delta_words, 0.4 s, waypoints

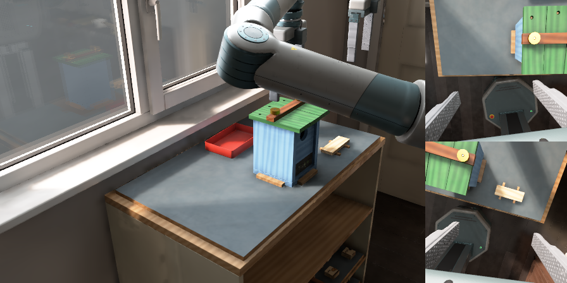R 435 419 1395, 0 100 0, 55 0 83, 128. L 176 433 1144, 0 100 0, 55 0 84, 128. Base. Camera 816, -2 45 89, 100 4 0

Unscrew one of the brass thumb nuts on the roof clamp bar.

R right 4 up 2 near 2 tipaway 0 L right 3 up 2 near 2 tipaway 0 B545500485
